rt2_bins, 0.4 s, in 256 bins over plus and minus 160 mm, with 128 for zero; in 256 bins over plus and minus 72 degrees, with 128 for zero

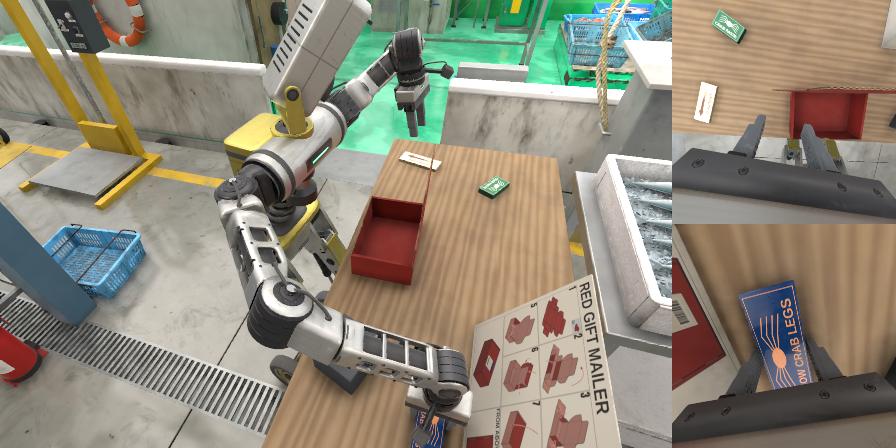R 534 -327 14, 0 0 -100, -99 -15 0, 60. L 273 239 316, 21 2 -98, 0 -100 -2, 50. Base. Camera 527 -614 811, -38 61 -70, 87 48 -6

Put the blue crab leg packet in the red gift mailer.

0 128 128 128 128 128 128 131 128 128 128 128 128 128 138 128 128 128
